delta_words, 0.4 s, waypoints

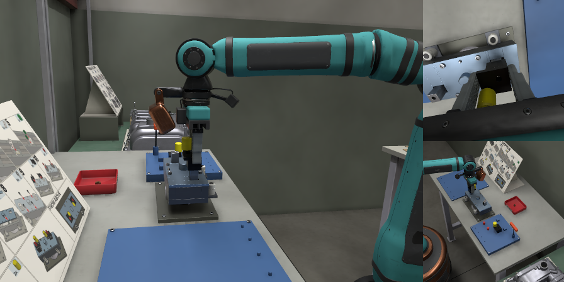R -32 219 769, 0 100 0, 19 0 -98, 45. Camera 1241, 1 23 97, 100 -3 0

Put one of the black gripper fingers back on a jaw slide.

R down 12 tipaway 0 close 10
